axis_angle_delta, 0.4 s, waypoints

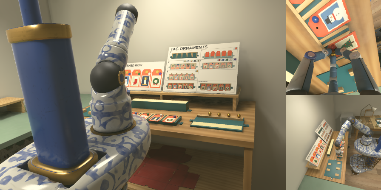R 462 232 887, 0 0 -100, -50 87 0, 11, tips 0 -14 146, 12 7 146, -11 6 146. Base. Camera -490 -428 1248, 85 47 -24, 46 -88 -9

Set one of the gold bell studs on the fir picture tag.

position: 0.0 0.0 0.0; rotation: -0.91 -0.37 -0.21 0.5; gripper: 1.3; thumb: 0.0 -0.1 0.0; index: 0.1 0.1 0.0; middle: -0.1 0.1 0.0
base: 0.0 0.0 0.0
